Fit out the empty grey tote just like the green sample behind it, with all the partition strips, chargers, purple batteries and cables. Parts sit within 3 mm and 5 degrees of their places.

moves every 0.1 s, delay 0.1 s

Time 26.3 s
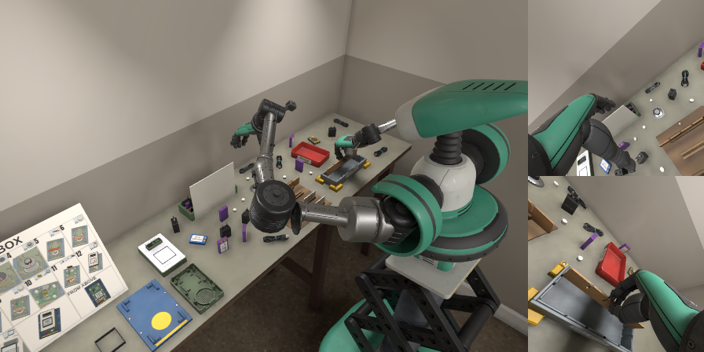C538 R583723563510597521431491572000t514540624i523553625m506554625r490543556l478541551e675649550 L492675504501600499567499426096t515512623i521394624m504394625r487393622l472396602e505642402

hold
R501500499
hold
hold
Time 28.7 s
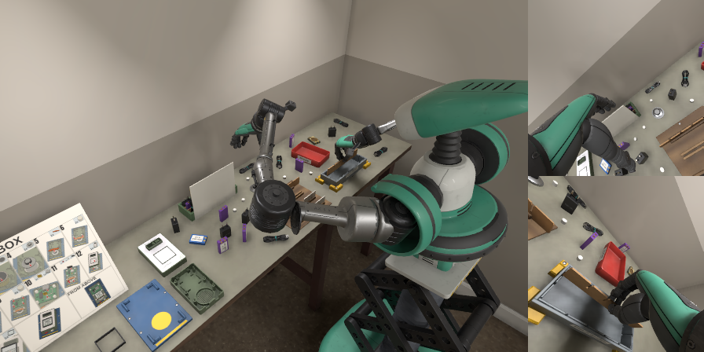C538 R583723562510597522431491572000t515540624i523553625m506554625r490543556l478541551e675650550 L491675504501600499567499426096t515512623i521394624m504394625r487393622l472396602e505642402

R501504499
R501504499
R500504499
R500504499
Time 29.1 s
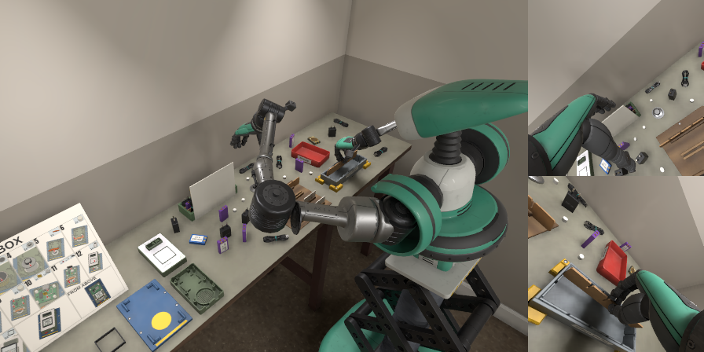C538 R583726562510597522431491572000t515540624i523553625m506554625r490543556l478541551e674651550 L491675504501600499567499426096t515512623i521394624m504394625r487393622l472396602e505642402

R500504499
R501504500
R501504500
R501505499
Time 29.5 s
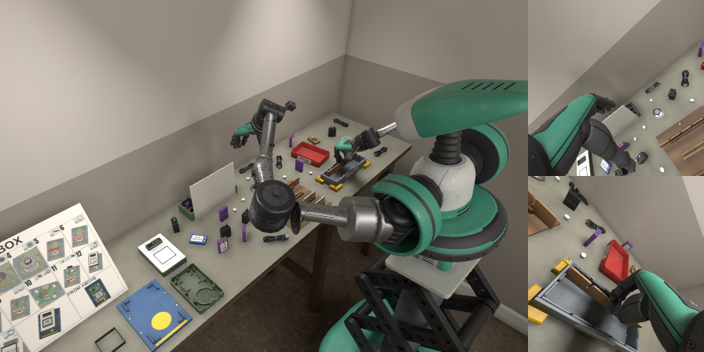C538 R583728562510597522431491572000t515540624i523553625m506554625r490543556l478541551e674652550 L491675504501600499567499426096t515512623i521394624m504394625r487393622l472396602e505642402

R500505499
R500504500
R501504500
R501504499
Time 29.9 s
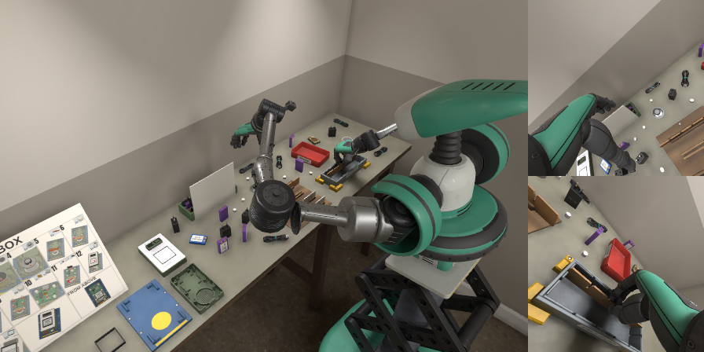C538 R583730562510597522431491572000t515540624i523553625m506554625r490543556l478541551e673652550 L491675504501600499567499426096t515512623i521394624m504394625r487393622l472396602e505642402

R501504499
hold
hold
hold
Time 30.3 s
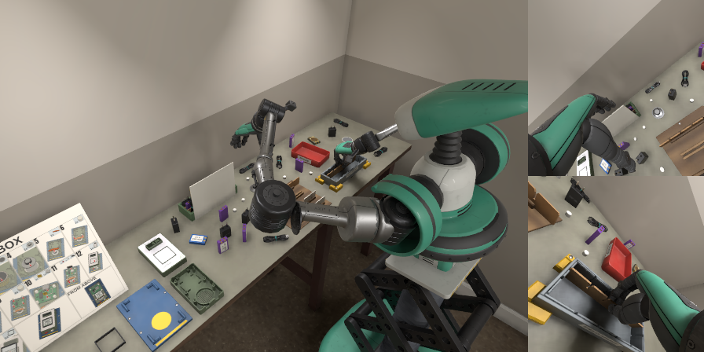C538 R583731562510597522431491572000t515540624i523553625m506554625r490543556l478541551e673653550 L491675504501600499567499426096t515512623i521394624m504394625r487393622l472396602e505642402

R500500500500500500500
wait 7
Rt501509497i499495498m500496498
Rt500503499i500499499m500499499
Rt500499500i500501500m500501500
Rt500499500i500501500m500502500
Rt500498500i500502500m500503500
Rt500498500i500502500m500504500
Rt500497500i500503500m500505501
Rm500505501
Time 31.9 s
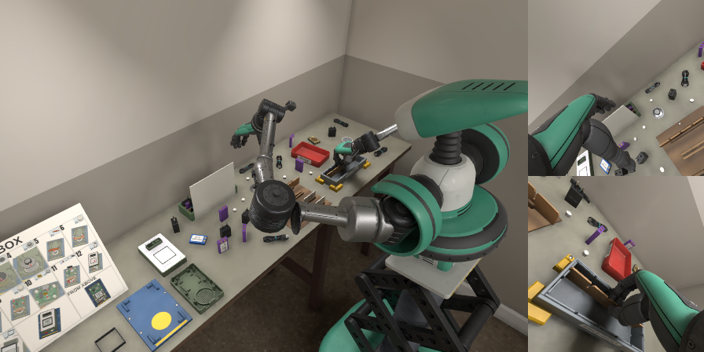C538 R583731562510597522431490572003t515537624i524556625m506555624r490543556l478541551e673653550 L491675504501600499567499426096t515512623i521394624m504394625r487393622l472396602e505642402

Rm500506502
hold
R500497500i500502500m500506502 L500499498
R499489499 L500499491500501500500
R495481497499500500500i500501500m500505502 L500501481500502500500
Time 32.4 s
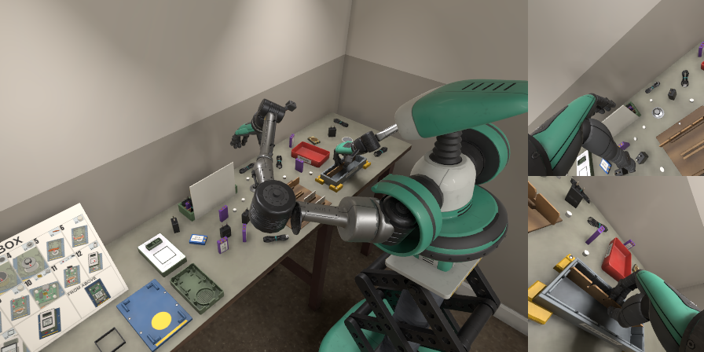C538 R583730562510597522431491572008t515535624i523557625m505558624r490543556l478541551e673653550 L491675504501600499567499426096t515512623i521394624m504394625r487393622l472396602e505643401

R483480488498499500500t500499500m500499500r500499502l500499501 L499513467500504500500
R470484479498499500500i500501501r500499504l500499503 L498527457500507500500
R458488473497500501500r501497505l501498506 L497536450500510500500
R452492470496500502500m501499500r500499506 L497538448500511500500
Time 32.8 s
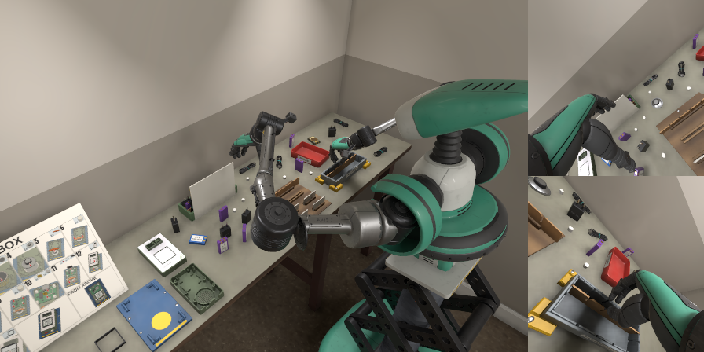C538 R576723558510597520431492572010t515535624i523559625m506561625r490542558l478541552e667650551 L491681492500600499562499422096t515512623i521394624m504394625r487393622l472396602e506647388

R451494470495499503500e451497497 L498535451500510499500
R452494470494499503500r500500504l500500502e454497494 L499532456500509499500
R452494470494499503500r500500502l500500502e455500491 L500527463500507500500
R451495469495499504500r500500502e456503488 L500524471499504500500
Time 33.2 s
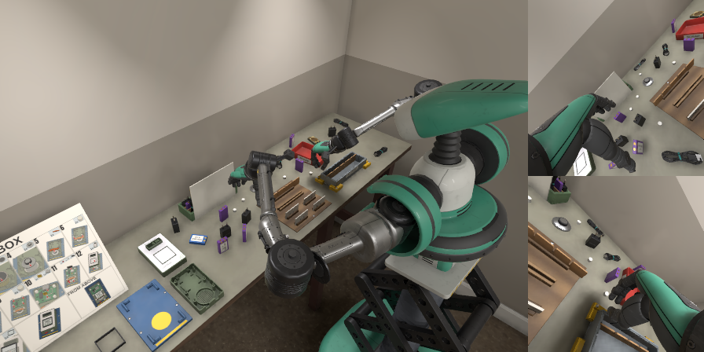C538 R552720543506599511430496572010t515534624i523559625m506560625r490540564l479539557e641649549 L490698469501600500548499412096t515512623i521394624m504394625r487393622l472396602e517656362

R451494470495499504500l500500502 L500521482499502500500
R453494471495499503500r500500501 L500517491
R458495474496499503500 L500510497
R463496477497499503500 L500502499
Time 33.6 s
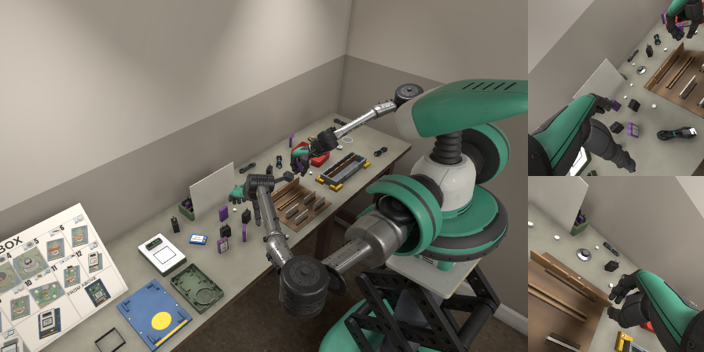C538 R533718532502600504430498571010t515534624i523559625m506560625r490541566l478539559e627650544 L489705462500600499546499411096t515512623i521394624m504394625r487393622l472396602e520657358

R469499481498499502500
R476503485499500501500
R486508490499500501500
R495512495
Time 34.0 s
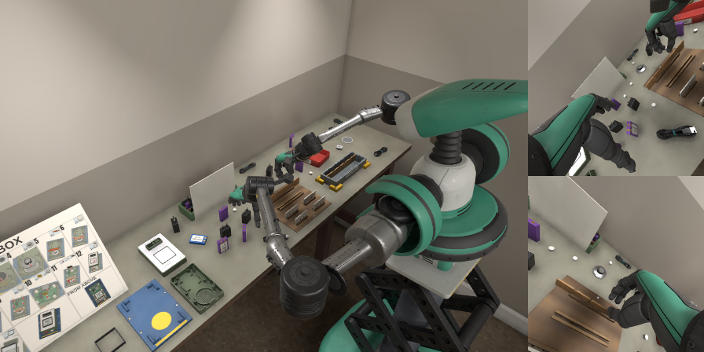C538 R519718523500600501429500570010t515534624i523559625m506560625r490540566l478539560e615652536 L489706462500600499546499411096t515512623i521394624m504394625r487393622l472396602e520657358

R500508499
hold
R501499500
hold
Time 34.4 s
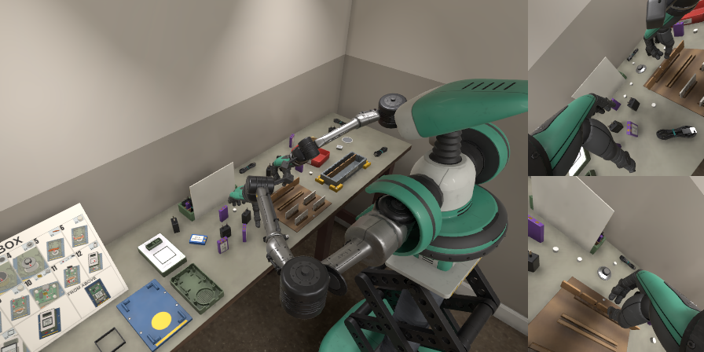C538 R517721522500600500429500570010t515534624i523559625m506560625r490540566l478539560e613654535 L489706462500600499546499411096t515512623i521394624m504394625r487393622l472396602e520657358

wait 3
L502499499
hold
hold
R501500499
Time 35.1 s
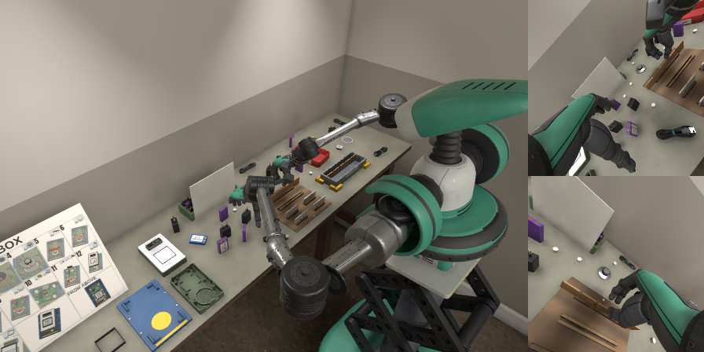C538 R517721522500600500429500570010t515534624i523559625m506560625r490540566l478539560e613654535 L489706462500600499546499411096t515512623i521394624m504394625r487393622l472396602e520657358

R501504499
R501508499
R500511500
R500513500
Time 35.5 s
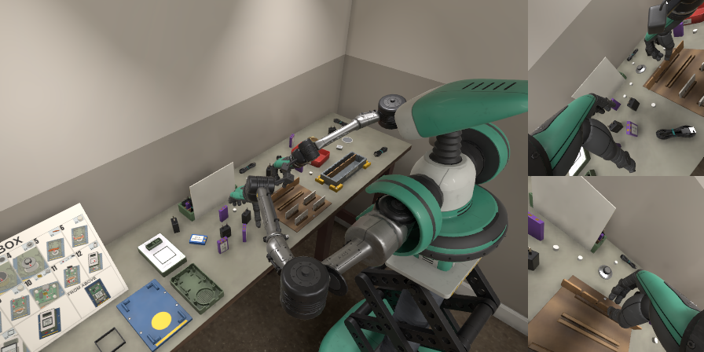C538 R517724522500600500429500570010t515534624i523559625m506560625r490540566l478539560e613655535 L489706462500600499546499411096t515512623i521394624m504394625r487393622l472396602e520657358

R501512499
R501510499
R501508499
R501506500
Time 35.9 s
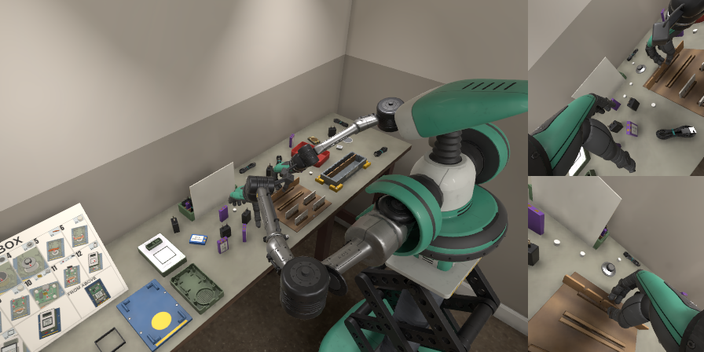C538 R517729522500600500429500570010t515534624i523559625m506560625r490540566l478539560e612658535 L489706462500600499546499411096t515512623i521394624m504394625r487393622l472396602e520657358

R501503500
hold
R500499499
hold
Rt500503500i500497500m500497500
Rt500505500i500495500m500495500
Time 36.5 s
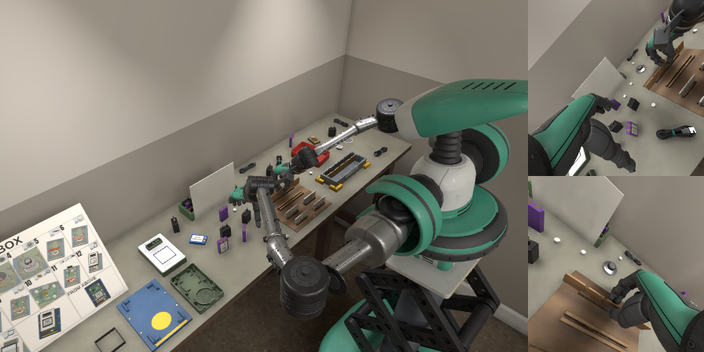C538 R517730522500600500429500570010t515534624i523559626m506560625r490540566l478539560e612659535 L489706462500600499546499411096t515512623i521394624m504394625r487393622l472396602e520657358

Ri500495500m500495500
Rt500505500i500494500m500494500
Rt500504500i500495500m500495500
R501494499t501503499i500498499m500498499
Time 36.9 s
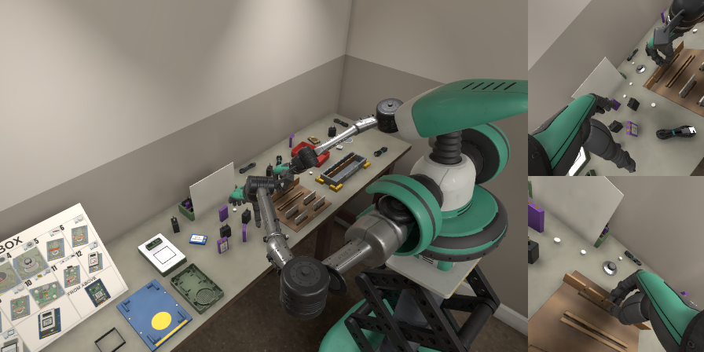C538 R517730522500600500429500570001t515538625i524554626m507554626r490540566l478539560e612659535 L489706462500600499546499411096t515512623i521394624m504394625r487393622l472396602e520657358

R501490499t501509496i499497497m499497497r500500498l501500498
R501486500t502515494i498495497m499495496r500500497
R501484500i498494497l501501497
R501484500r500500497l501500497
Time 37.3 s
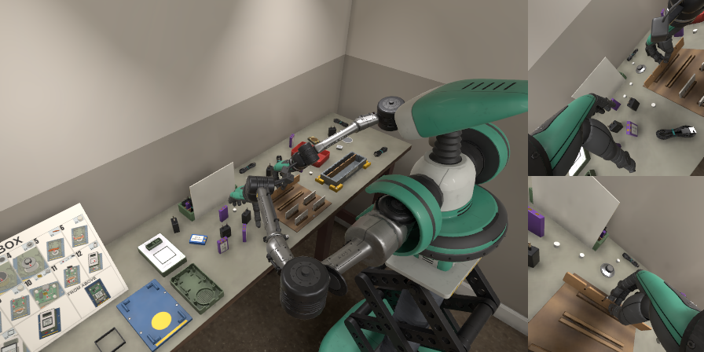C538 R517726522499600500429500570000t515540624i523554625m506554625r490540564l479539558e613657535 L489706462500600499546499411096t515512623i521394624m504394625r487393622l472396602e520657358

R501486500i499493497r500500497
R501489499l500500498
R500492499r500500497l500500498
R500495499
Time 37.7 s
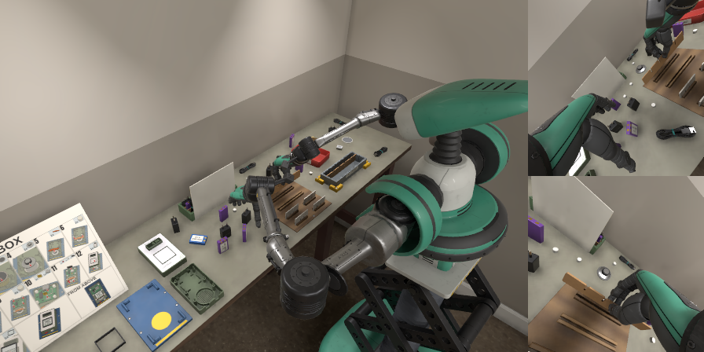C538 R517721522499600500429500570000t515540624i524553625m506554625r490540561l479539555e613654536 L489706462500600499546499411096t515512623i521394624m504394625r487393622l472396602e520657358

Rr500501497l500501498
hold
hold
R507492503r500501498l500501498
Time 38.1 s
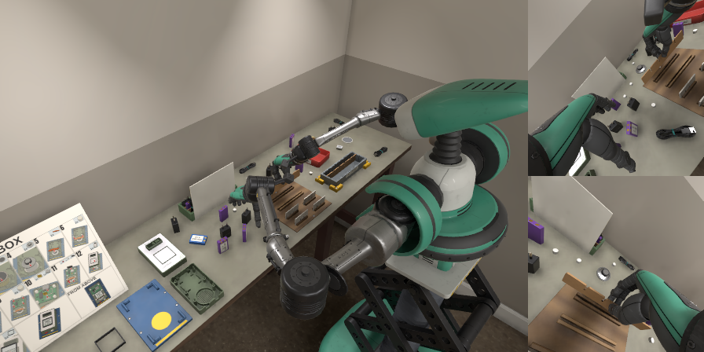C538 R517720522500600500429500570000t515540624i524553625m506554625r490541558l479540553e613653535 L489706462500600499546499411096t515512623i521394624m504394625r487393622l472396602e520657358

R515486507
R526488514
R537494519501500500500t501512495r499501499
R546496524
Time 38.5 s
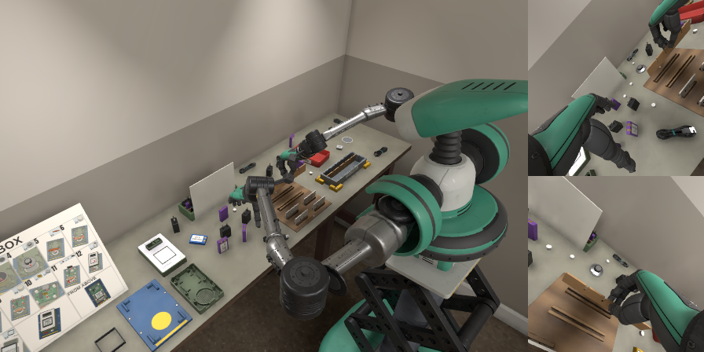C538 R525716527499600501429499570000t515540624i524553625m506554625r490542556l478541551e619651540 L489706462500600499546499411096t515512623i521394624m504394625r487393622l472396602e520657358

R551497526501500500500
R553497527501500501500
R553497526
R553497526501500500500
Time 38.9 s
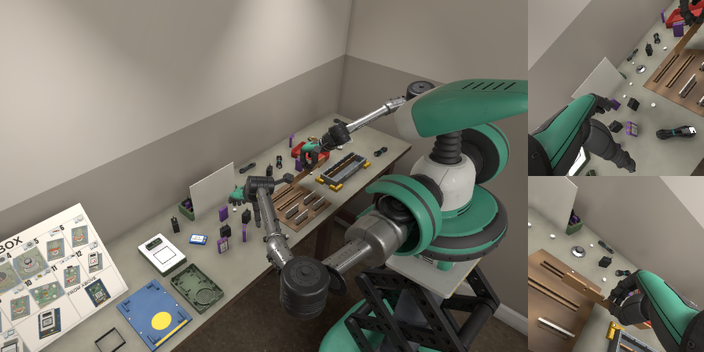C538 R546714538497600503429496570000t515540623i524553625m506554625r490542556l478541551e641649549 L489706462500600499546499411096t515512623i521394624m504394625r487393622l472396602e520657358

R553497527
R552496527501500500500
R551497526502501500500
R546498523
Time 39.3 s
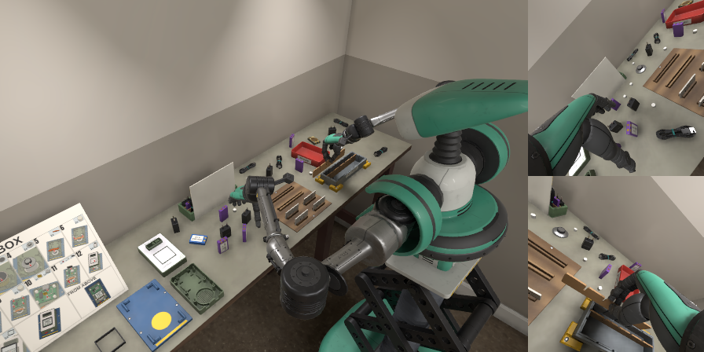C538 R569713550497600505429494570000t515540623i524553625m506554625r490542556l478541551e667649551 L489706462500600499546499411096t515512623i521394624m504394625r487393622l472396602e520657358

R540500520
R532505517
R523511513500500500500
R513515507
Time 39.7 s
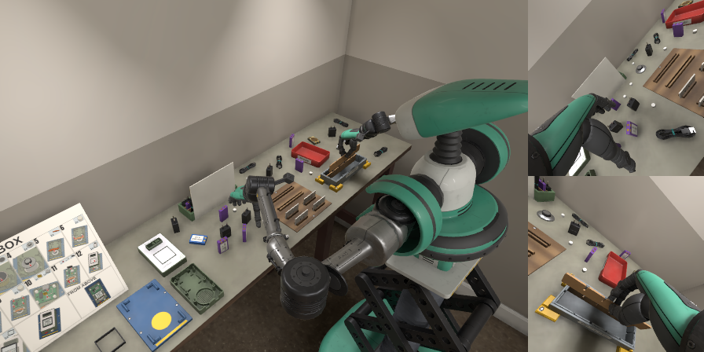C538 R586715559497600506429494571000t515540623i524553625m506554625r490542556l478541551e689653545 L490706462500600499546499411096t515512623i521394624m504394625r487393622l472396602e520657358

R505515503e500500500
R500509501e497497502
R499502500e497499501
Re499500500
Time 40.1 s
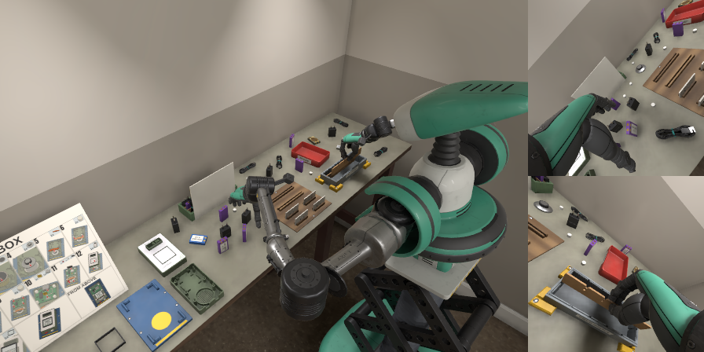C538 R587720560497600506429494570000t515540623i524553625m506554625r490542556l478541551e690653545 L489706462500600499546499411096t515512623i521394624m504394625r487393622l472396602e520658358

hold
hold
R501500500501500500500
R501501499502500501500
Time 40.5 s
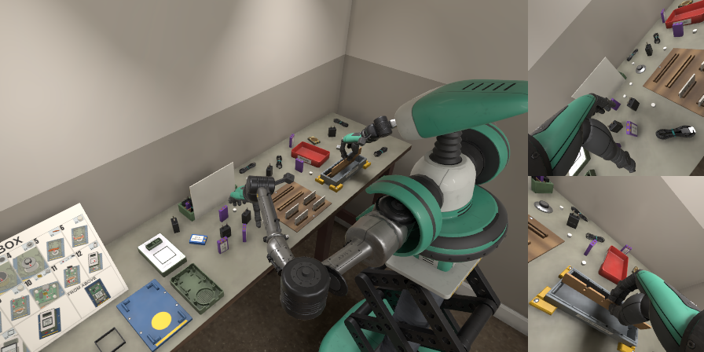C538 R587719559497600506429493571000t515540623i524553625m506554625r490542556l478541551e689653545 L490706462500600499546499411096t515512623i521394624m504394625r487393622l472396602e520657358

R501503499502501501500
R501503499
R501504499
R500504499
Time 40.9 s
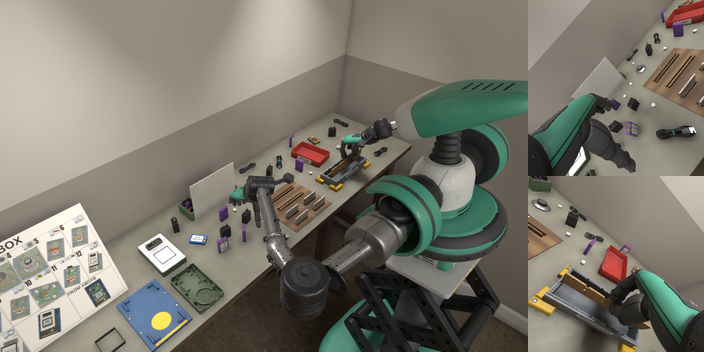C538 R587721560496600508430491571000t515540623i524553625m506554625r490542556l478541551e689654545 L489706462500600499546499411096t515512623i521394624m504394625r487393622l472396602e520657358

R500504499
R501503499
R501503500
R501503500
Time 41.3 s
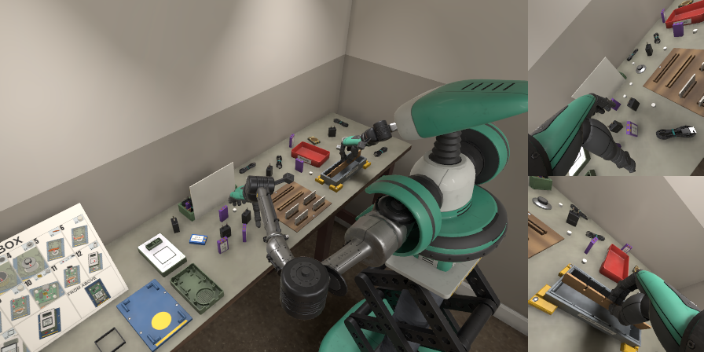C538 R587723559496600508430491571000t515540623i524553625m506554625r490542556l478541551e689655545 L489706462500600499546499411096t515512623i521394624m504394625r487393622l472396602e520657358

R500503500
R500504499
R501505499
R501506499
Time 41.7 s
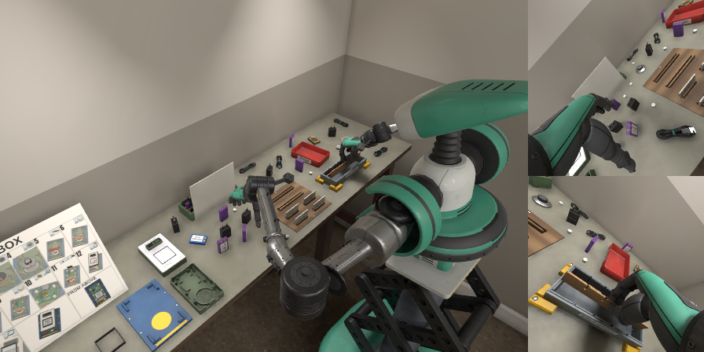C538 R587725559496600508430491571000t515540623i524553625m506554625r490542556l478541551e688655546 L489706462500600499546499411096t515512623i521394624m504394625r487393622l472396602e520657358

R501505500
R501505499
R500505499
R500506499
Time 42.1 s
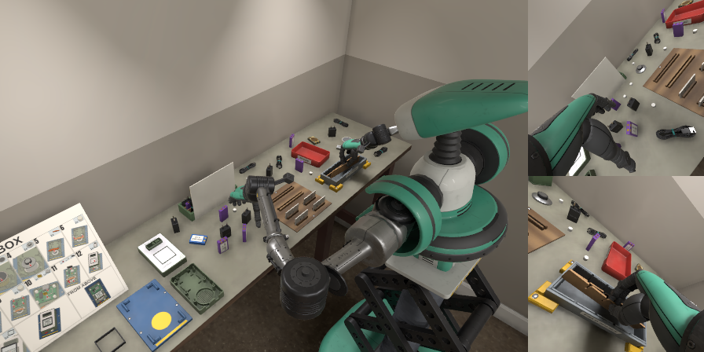C538 R587727560496600508430491571000t514540623i524553625m506554625r490542556l478541551e688656546 L489706462500600499546499411096t515512623i521394624m504394625r487393622l472396602e520657358

R501507499
R500499500
R500499500
R500500500
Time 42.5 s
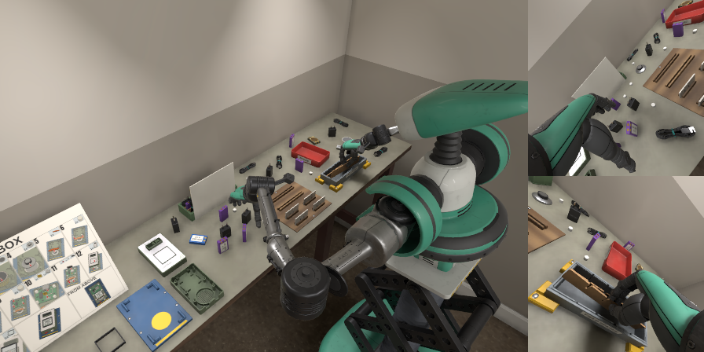C538 R587727560496600508430491571000t514540623i524553625m506554625r490542556l478541551e688656546 L489706462500600499546499411096t515512623i521394624m504394625r487393622l472396602e520657358

hold
hold
hold
R501495499
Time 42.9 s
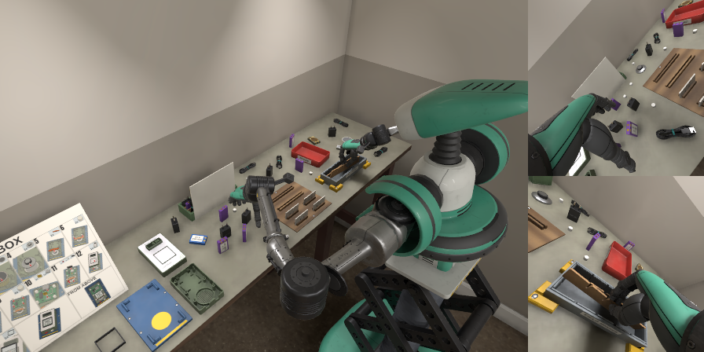C538 R587727560496600508430491571000t514540623i524553625m506554625r490542556l478541551e688656546 L489706462500600499546499411096t515512623i521394624m504394625r487393622l472396602e520657358

R501490499
R501485499
R501483499
R501484500
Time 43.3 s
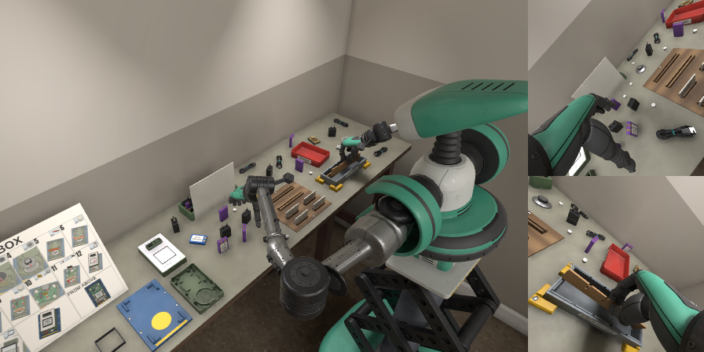C538 R587723559496600508430491571000t514540623i524553625m506554625r490542556l478541551e689655545 L489706462500600499546499411096t515512623i521394624m504394625r487393622l472396602e520657358

R500486500
R500489499t502512496i498493498m500493497r500501500
R501492499
hold
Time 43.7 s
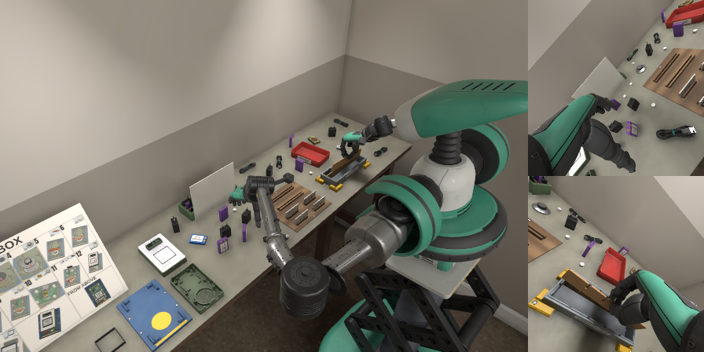C538 R587717559496600508430491571000t515540623i524553625m507554625r490543556l478541551e690654545 L489706462500600499546499411096t515512623i521394624m504394625r487393622l472396602e520657358

R500498500
hold
hold
R500503499503500499500
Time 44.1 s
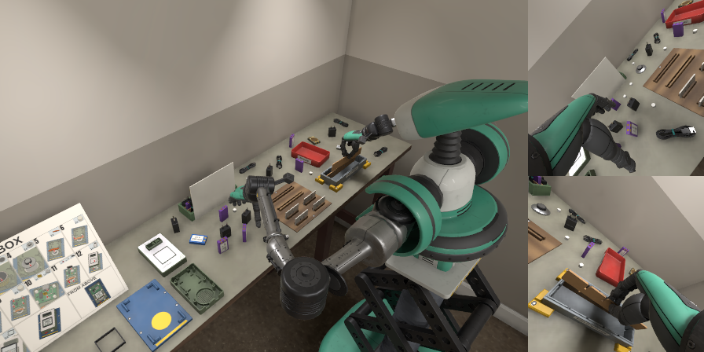C538 R587717560496600508430491571000t515540624i523553625m507553625r490543556l478541551e690654545 L489706462500600499546499411096t515512623i521394624m504394625r487393622l472396602e520657358

R500506498506500498500
R500508498507501497500
R500507498506501497500
R499506498504500498500
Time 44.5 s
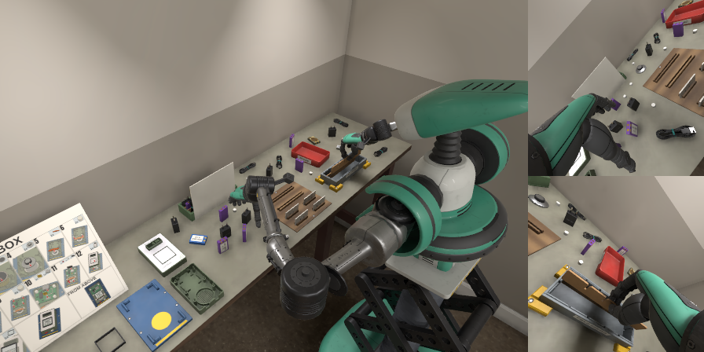C538 R587719560500599516430488571000t515540624i523553625m507553625r490543556l478541551e688654546 L489706462500600499546499411096t515512623i521394624m504394625r487393622l472396602e520657358

R500504499
R501502500
hold
hold
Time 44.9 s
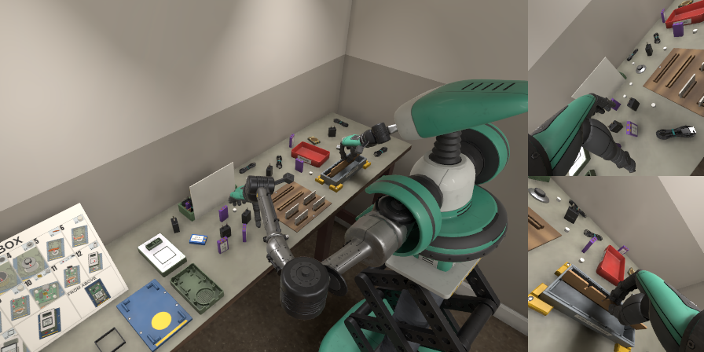C538 R587721560501598518430488570000t515540624i523553625m507553625r490543556l478541551e686654547 L489706462500600499546499411096t515512623i521394624m504394625r487393622l472396602e520657358

hold
R501501499
R501503499
R501504499
R500503499
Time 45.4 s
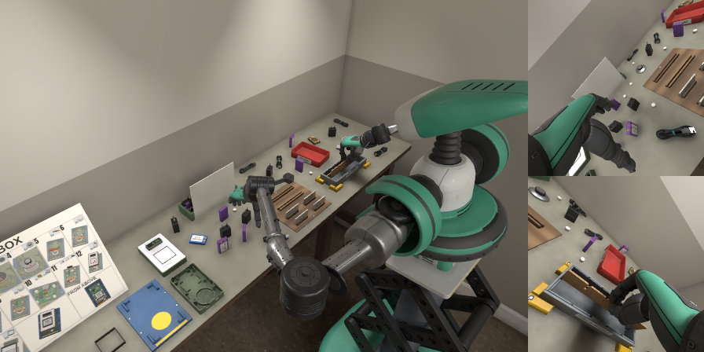C538 R587722559501598518430488570000t515540624i523553625m507553625r490543556l478541551e686655547 L489706462500600499546499411096t515512623i521394624m504394625r487393622l472396602e520657358

R500503499
R501503499
R501504500
R501504500
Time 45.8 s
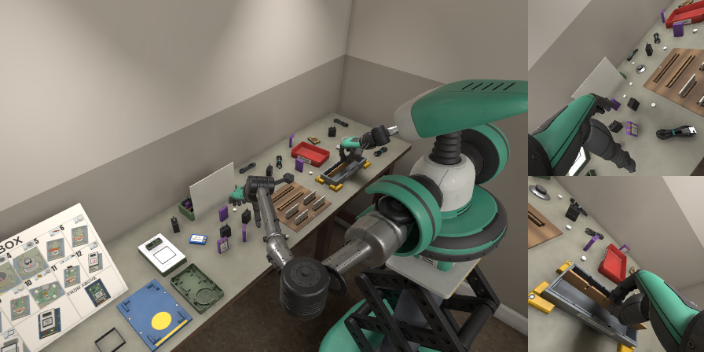C538 R587723559501598518430488570000t515540624i523553625m507553625r490543556l478541551e685655547 L489706462500600499546499411096t515512623i521394624m504394625r487393622l472396602e520657358

R501505499
R501505499
R500504499
R500504499
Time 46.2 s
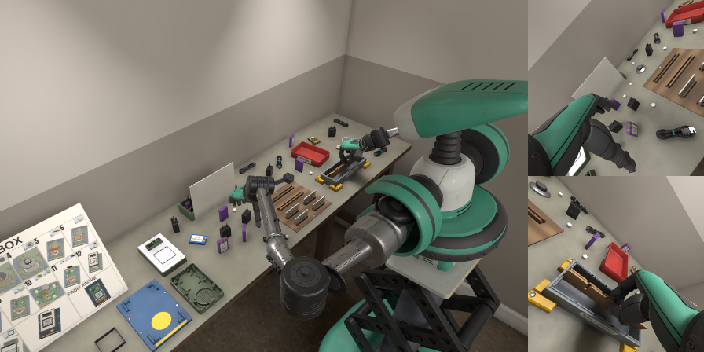C538 R587726559501598518430488570000t515540624i523553625m507553625r490543556l478541551e685656547 L489706462500600499546499411096t515512623i521394624m504394625r487393622l472396602e520657358

R501504499
R501504499
R501504500
R501505500
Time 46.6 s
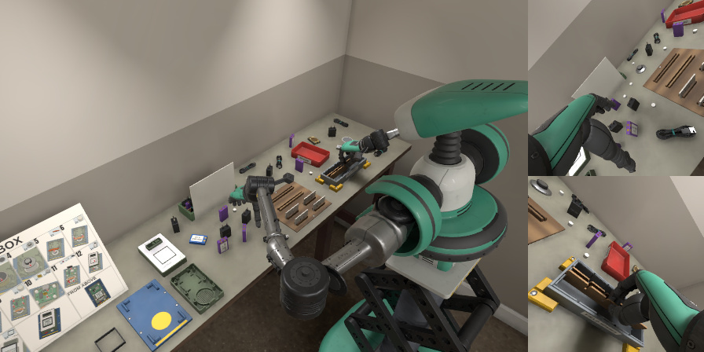C538 R587728559501598518430488570000t515540624i523553625m507553625r490543556l478541551e684657547 L489706462500600499546499411096t515512623i521394624m504394625r487393622l472396602e520657358

R501505499t503512496m499494497
R500504499
R500504499e495499501
R501504499e497498501
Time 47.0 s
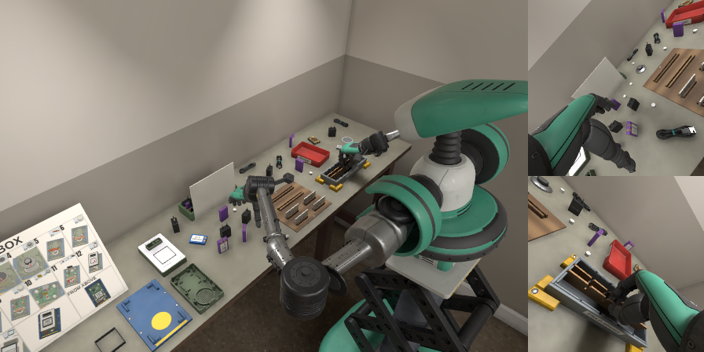C538 R587730559501598518430488570000t515540624i523553625m507553625r490543556l478541551e684657548 L489706462500600499546499411096t515512623i521394624m504394625r487393622l472396602e520657358

R501504500
R501504500
R501500500
hold
